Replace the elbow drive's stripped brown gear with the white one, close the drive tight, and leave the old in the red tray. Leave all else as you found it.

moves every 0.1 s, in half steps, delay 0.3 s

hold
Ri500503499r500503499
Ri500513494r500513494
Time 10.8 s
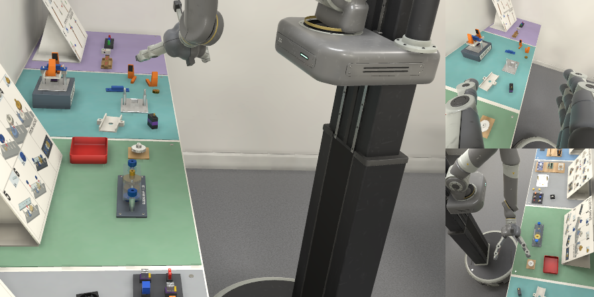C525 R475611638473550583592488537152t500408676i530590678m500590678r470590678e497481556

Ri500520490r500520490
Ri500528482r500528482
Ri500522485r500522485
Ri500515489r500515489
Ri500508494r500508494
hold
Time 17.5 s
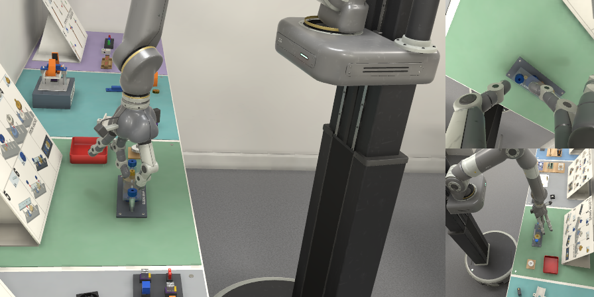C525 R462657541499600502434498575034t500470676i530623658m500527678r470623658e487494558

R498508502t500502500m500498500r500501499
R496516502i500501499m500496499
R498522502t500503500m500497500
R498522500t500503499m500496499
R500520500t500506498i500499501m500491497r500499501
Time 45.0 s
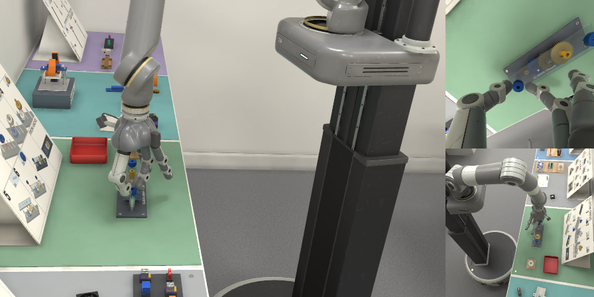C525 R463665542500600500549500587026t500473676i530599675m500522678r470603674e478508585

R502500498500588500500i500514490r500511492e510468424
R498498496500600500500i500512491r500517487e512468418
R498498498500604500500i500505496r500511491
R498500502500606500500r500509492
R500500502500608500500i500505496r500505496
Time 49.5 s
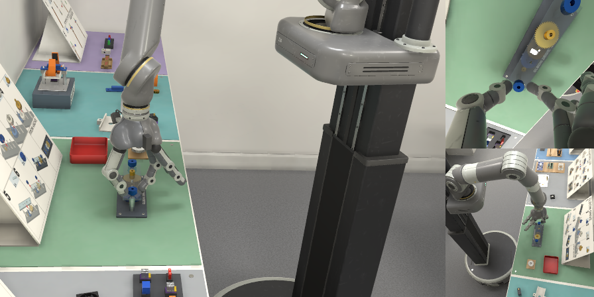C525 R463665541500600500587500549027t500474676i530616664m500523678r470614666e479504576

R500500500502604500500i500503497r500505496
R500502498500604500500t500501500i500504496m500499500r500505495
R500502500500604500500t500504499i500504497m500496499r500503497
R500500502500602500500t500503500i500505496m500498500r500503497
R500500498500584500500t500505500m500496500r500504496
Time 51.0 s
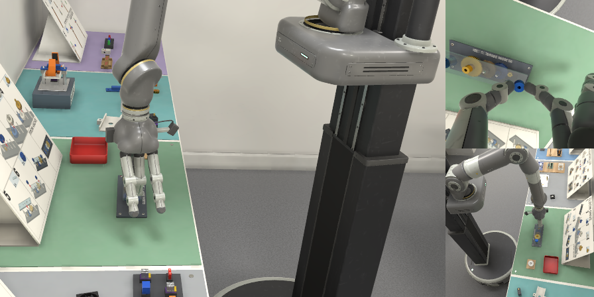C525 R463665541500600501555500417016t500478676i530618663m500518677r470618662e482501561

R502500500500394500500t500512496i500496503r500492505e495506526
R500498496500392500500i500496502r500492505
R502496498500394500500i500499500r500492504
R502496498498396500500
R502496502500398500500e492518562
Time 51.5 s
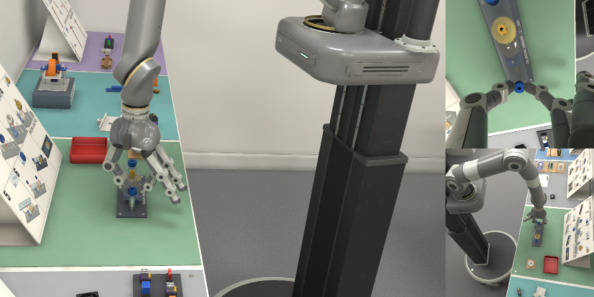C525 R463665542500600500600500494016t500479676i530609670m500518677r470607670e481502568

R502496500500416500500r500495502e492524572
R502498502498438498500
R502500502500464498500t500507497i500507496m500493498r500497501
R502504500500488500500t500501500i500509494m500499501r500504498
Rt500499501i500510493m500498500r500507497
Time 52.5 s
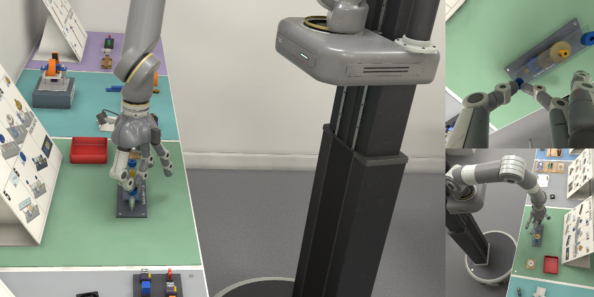C525 R463663542500600500550500587003t500486673i530606671m500512675r470603672e479506584

R500514502t500504499i500503498m500491497r500496502
Rm500490497r500495502
Ri500499501r500495502
hold
hold
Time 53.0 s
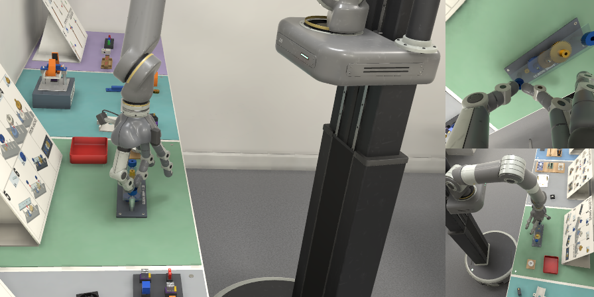C525 R463663541500600500550501587003t500486673i530610669m500513675r470600674e479506584

Rt500503499m500492497
Rt500498501i500505496m500498500r500510495
Rt500491502i500510493m500507502r500520488
R500512500t500487503i500517486m500512503r500523486
Rt500486504i500517487m500514504r500519487
Rt500485504i500512490m500514504r500511491
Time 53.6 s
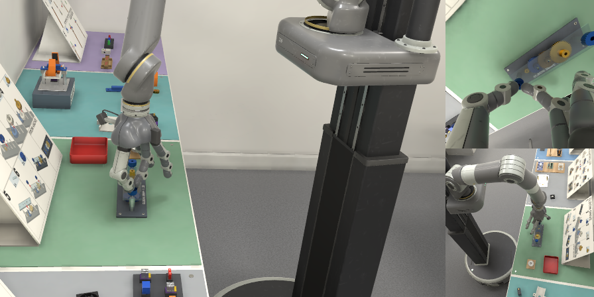C525 R463663542500600499550501587003t500486673i530608670m500512675r470601673e479506584

Rt500489503m500504501
Rt500496501i500502498r500502498
Rt500501500r500505496
Rt500503499r500505496
R500500500500508500500t500503499m500499500
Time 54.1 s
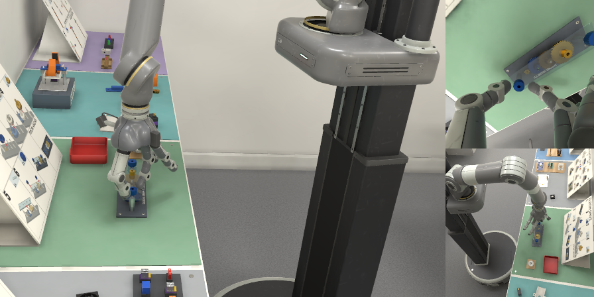C525 R463664541500600500550500587033t500470677i530625657m500526679r470621661e478507584

R500500500500530500500
R500502498500558500500e501492476
R500502498500584500500t500501500e506480440
R500500498500598500500
R500498498500600500500e509484452
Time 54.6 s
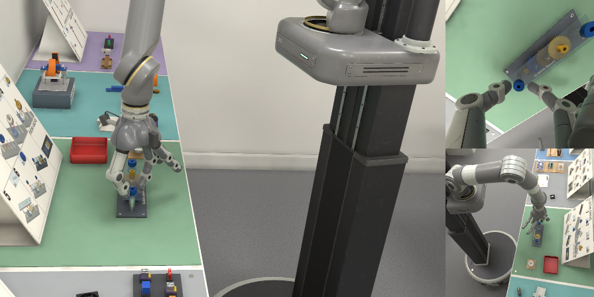C525 R463664541500600500564500577030t500472676i530624657m500525678r470624658e479507583

R500500502500602500500
R500500500502606500500
R500500498502610500500
R500500500500612500500
R500500502500612500500
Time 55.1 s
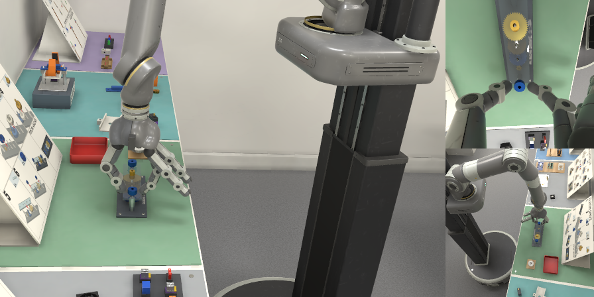C525 R462665541500600500600500492029t500473676i530624657m500525678r470624658e481502569

R500500502500614500500
R500500500500612500500
R500500498500610500500
R500500500500612500500
R500500500500612500500
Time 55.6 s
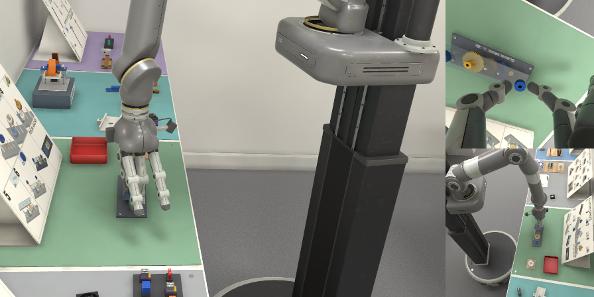C525 R462664541500600500537500407029t500473676i530624657m500525678r470623658e483500559

R500502500500612500500t500502500m500498500
R500502500500612500500t500503499i500499501m500495498r500500499
R500500500500608500500t500502500i500501500m500497500r500501499
R498500500500590500500t500505500m500495500
R498500500500564500500
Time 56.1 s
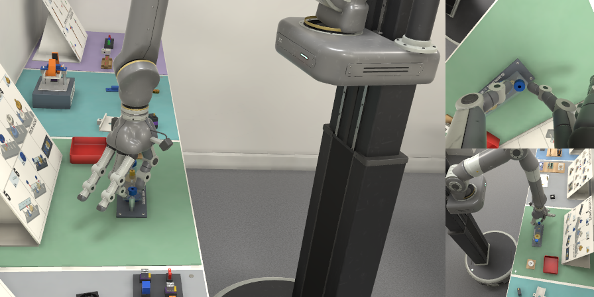C525 R462665541500600500434500425027t500474676i530624657m500524678r470623658e485500551

R500500500500532500500t500504500m500495500
R498500500500504500500t500499500m500495500
R498500500500474500500t500502499m500497499
R500500498498450500500t500507498i500498501m500491497r500499500
R502500498498422500500t500512496i500494505m500486494r500496503
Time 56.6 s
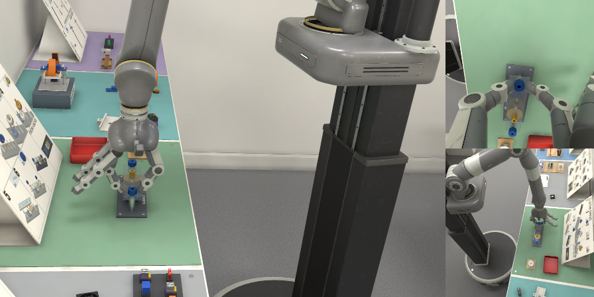C525 R462665541500600500402500478019t500477676i530624658m500519678r470622659e487500547

R502500500500398500500t500513495i500491507m500484493r500492506
R502500500500390500500t500513495i500492506m500483493r500493505
R500500500500388500500i500495504r500496503
R502500500500388500500t500512496i500498501r500499501
R500500500500388500500
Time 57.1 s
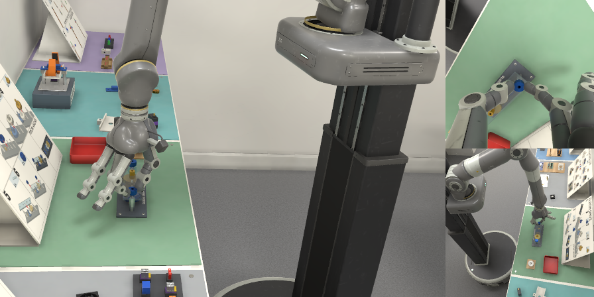C525 R462665541500600500448500415016t500478675i530611668m500517678r470610669e485500552

R502500500500388500500i500500499r500501499
R500498500500388500500
R500500500500388500500
R500500500500388500500i500505497r500497502
R498500498498388500500r500495503
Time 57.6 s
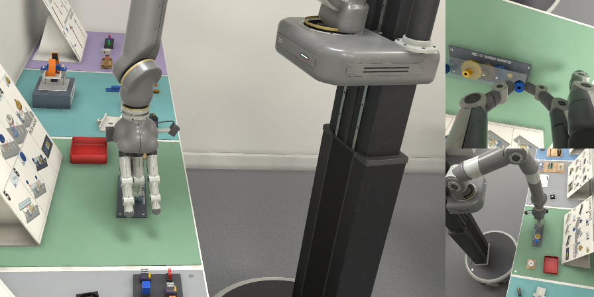C525 R463665541500600500553500415016t500478676i530603673m500518678r470608670e483501560

R502500502500388500500
R500498498498392500500
R500498498500396500500
R502498498500398500500r500498501
R504498498500400500500e492518558
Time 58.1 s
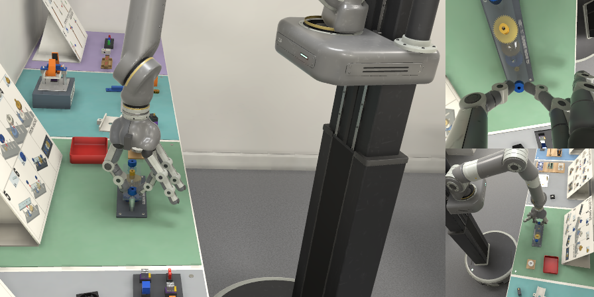C525 R463664541500600500600500497016t500478676i530607671m500517678r470604673e481502569

R502496500500410500500e490530584
R502496502498428498500
R502498500500452498500r500498501
R502502498500478500500t500506498i500501499m500493498r500499500
Ri500503498r500502499
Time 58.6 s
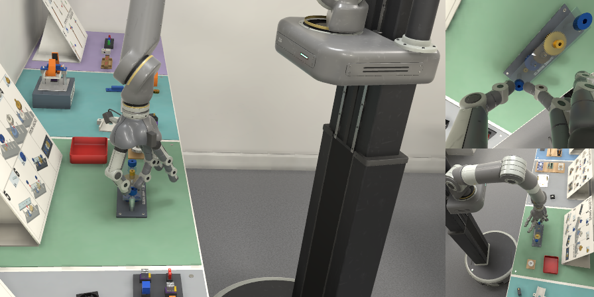C525 R462663542500600500562500578013t500480675i530608670m500516677r470602674e479507584

Ri500504497m500495498r500502498
Rt500501500m500493498
R502508498t500502500m500492497
R502510500t500503500m500491497r500499500
R502512500t500503499i500502498m500490496r500497501
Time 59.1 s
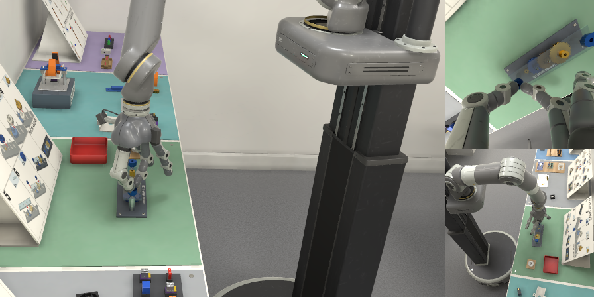C525 R462663542500600500549500587002t500486673i530609670m500512676r470602673e479507586

R502514498t500504499i500502499m500489496r500496502
Ri500501499r500496502
Rt500504499r500496502
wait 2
Rt500503499i500506496m500490496r500501500
Rt500497501i500509494m500498499r500511495
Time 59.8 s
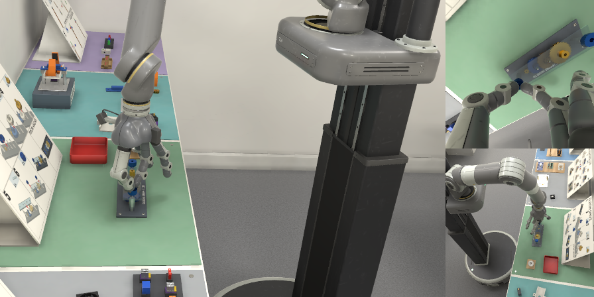C525 R462663542499600500549501587001t500487673i530604673m500511676r470596675e479507586

Rt500489503i500517487m500509502r500518490
Rt500486504i500514490m500513503r500521487
Rt500484504m500515503r500516489
Rt500482505r500512490
R500512498t500480506i500506495m500504501r500507494
Rt500478506i500506495m500499500
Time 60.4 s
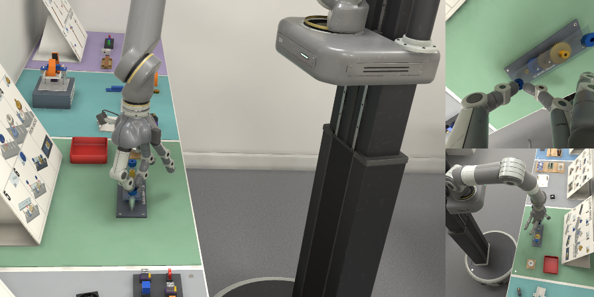C525 R463663542499600500549501587013t500486672i530617663m500522678r470618663e479507586

Rt500477507r500505496
Rt500475507m500499500r500502498
R500506498502512498500t500492502e496510502
R502498500500534500500t500506499r500501499
R502500500500558500500t500510498
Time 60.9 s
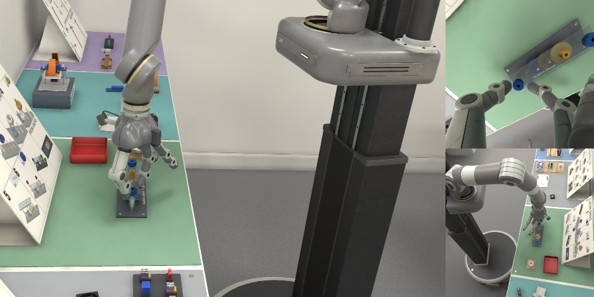C525 R463664542500600499549501587033t500468677i530623658m500525678r470624658e479507586

R500502498500578500500t500509498r500503497e505480454
R500502498500590500500e510468418
R500498498500598500500e512472424
R500498500500602500500
R500500502500604500500t500501500
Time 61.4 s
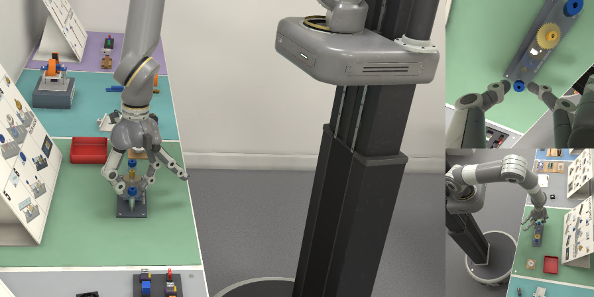C525 R462665541500600500585500552031t500471676i530623658m500525678r470623659e478507582

R500500500500606500500
R500500498500606498500
R500500500500606498500
R500500502502606500500
R500500500502606500500
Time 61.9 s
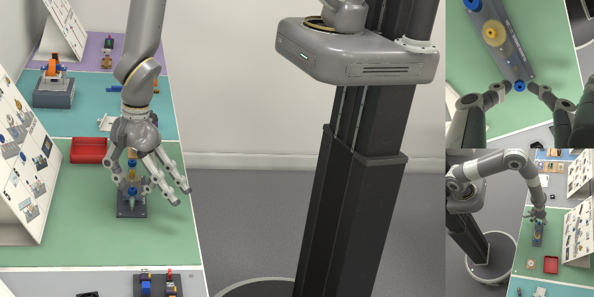C525 R463664541500600499589500455029t500473676i530623658m500525678r470622659e481501566

R500500498500606500500
R500500500500606500500
R500500502500606500500
R500500500500606500500
R500500500500604500500
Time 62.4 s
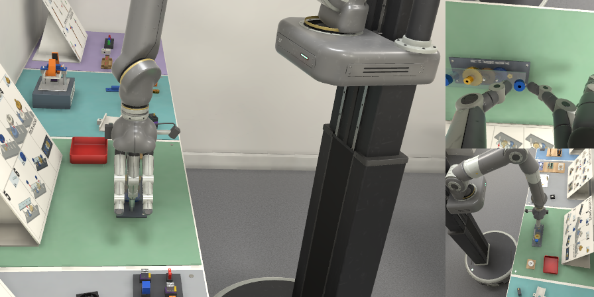C525 R462664541500600500505500400029t500473676i530623658m500525678r470622659e483500558

R500502500500604500500m500499500r500502498
R500502500500606500500t500504499i500501499m500494498
R500500500500602500500t500503500m500496500
R498500500500584500500t500505500m500495500r500503497
R498500500500558500500i500502498m500497501
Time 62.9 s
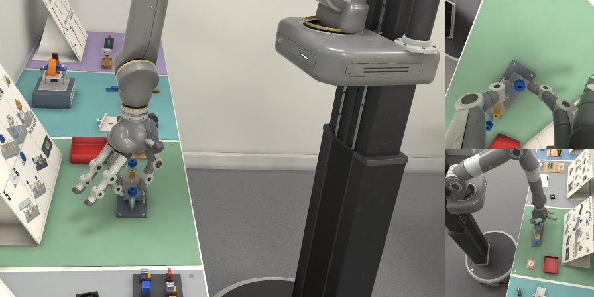C525 R462665541500600500411500454027t500473676i530623658m500524678r470621660e486500549

R498500500500528500500t500501500m500495500
R498500500500500500500t500499500m500495500
R500500500500472500500t500503499i500502498m500496498
R500500500500450500500t500509497i500499501m500491496r500501499
R500500498500424500500t500513495i500495504m500485493r500496503
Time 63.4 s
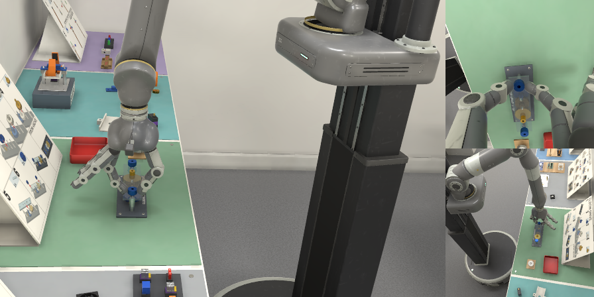C525 R462665541500600500400500498020t500476676i530622659m500518678r470621661e487500547

R502500498500402500500t500513496i500492507m500484494r500493505
R500500500500394500500i500491507r500493505
R502500498500394500500i500492506m500484494r500496503
R504500498500392500500i500492505r500499501
R502500500500392500500t500511496i500494504
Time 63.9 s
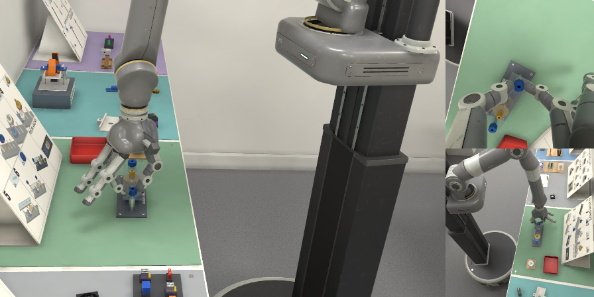C525 R462665541500600500423500437016t500478675i530616664m500517677r470612668e486500550

R498500500500394500500i500495503
R500500500500394500500i500494503
R502500500500394500500
R506500502500394498500i500495502r500499500
R504500502500394498500i500495503
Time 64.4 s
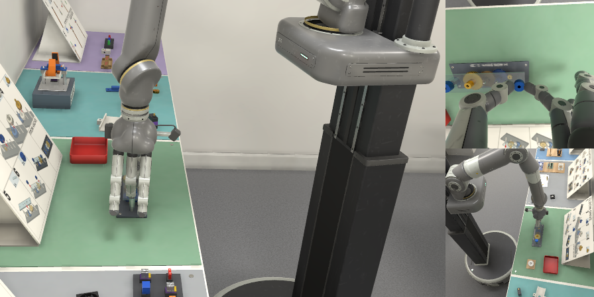C525 R462665541499600500516500401016t500478676i530606671m500517678r470609670e484500556

R504500504500394500500i500494503e493506528
R502500502500394500500r500495503
R502500500500394500500i500498501r500493504
R500500498500396500500i500498500
R500498502500398500500
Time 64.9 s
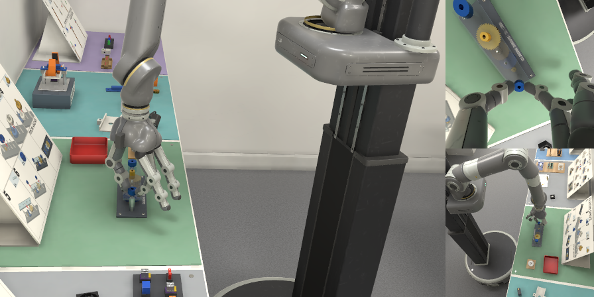C525 R463665542500600500597500474016t500478675i530597676m500517678r470607671e481502568

R502496498498400500500i500498500r500497501e492518562
R502498498500402500500e490530586
R500496500500416500500r500497501e494528568
R502496500500436498500r500496501
R502500498500462498500m500487495
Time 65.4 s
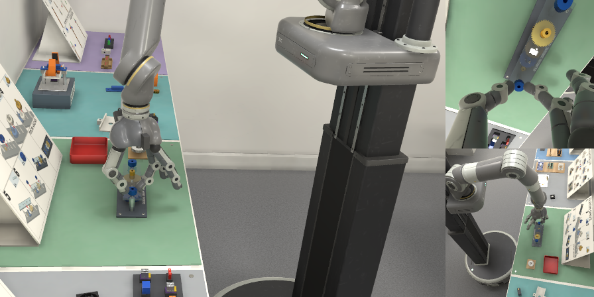C525 R462664542499600500574500567015t500478675i530594676m500517678r470599675e479506583

Rt500503499i500503499m500495498r500501500
Rt500501500i500507497m500496499r500506497
R500506500500502500500i500508496m500495499r500507497
Rt500501500m500494498r500505497
Rt500502500m500493498
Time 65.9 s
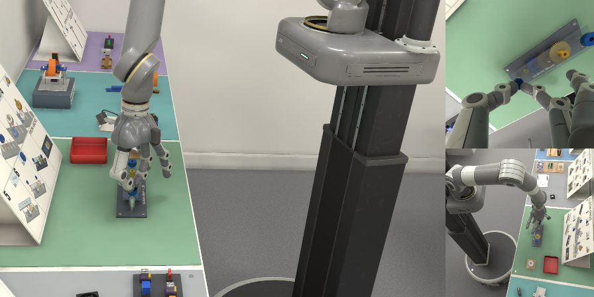C525 R463663542500600500549500587003t500485673i530595676m500512675r470597675e479507587

R500508500t500503500i500501500m500492497r500501500
R500512500t500504499i500498501m500491496r500498501
Ri500496502m500489496r500496502
R500514500t500505499i500495503r500495502
Ri500496503r500496502
hold
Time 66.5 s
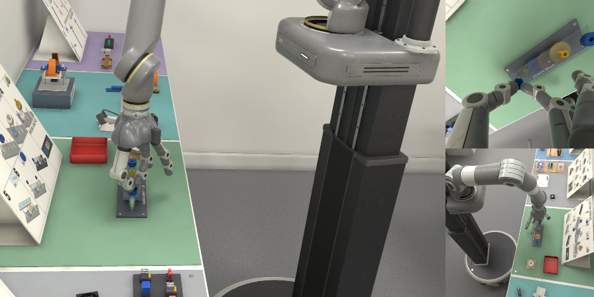C525 R463663542500600500549500587003t500485673i530602672m500512676r470603673e479507587

Ri500497501r500497502
hold
Rt500504499i500499500r500498501
R500510500t500501500i500505498m500492497r500503498
R500504500t500494502i500517491m500502500r500516491
R500502500t500488503i500519489m500511502r500521488
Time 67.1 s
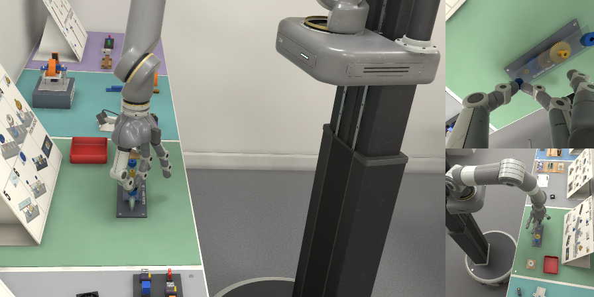C525 R463663542500600500549500587002t500486673i530595676m500512676r470596676e479507587

R500498500t500486503i500516490m500514502r500521487
R500498498500518500500t500484503i500515489m500513502r500515488
R500500498500540500500t500491501i500512491m500507501r500510492
R500500498500566500500t500497501m500502501e503484468
R500500500500590500500e508470428
